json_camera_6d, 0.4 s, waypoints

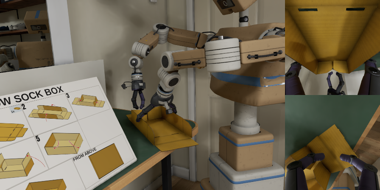R -16 73 1302, 7 100 -5, 38 2 93, 36, tips 0 -27 130, 0 26 130. L 61 95 1100, -15 69 70, -94 12 -32, 126, tips 0 84 139, 0 -82 140. Base. Camera 379, -6 -98 -21
{"right": {"position": [-0.016, 0.073, 1.302], "rotation": [-0.923, 0.086, 0.374, 0.377, 0.021, 0.926], "gripper": 0.036, "thumb": [0.000, -0.027, 0.130], "index": [0.000, 0.026, 0.130]}, "left": {"position": [0.061, 0.095, 1.100], "rotation": [0.308, 0.709, -0.634, -0.940, 0.122, -0.320], "gripper": 0.126, "thumb": [0.000, 0.084, 0.139], "index": [0.000, -0.082, 0.140]}, "base": [0.000, 0.000, 0.000]}

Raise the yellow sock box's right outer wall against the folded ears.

{"right": {"position": [-0.028, 0.077, 1.323], "rotation": [-0.993, -0.010, 0.118, 0.118, 0.021, 0.993], "gripper": 0.035, "thumb": [0.000, -0.027, 0.129], "index": [0.000, 0.027, 0.130]}, "left": {"position": [0.061, 0.096, 1.100], "rotation": [0.308, 0.709, -0.634, -0.939, 0.123, -0.320], "gripper": 0.126, "thumb": [0.000, 0.076, 0.143], "index": [0.000, -0.067, 0.146]}, "base": [0.000, 0.000, 0.000]}
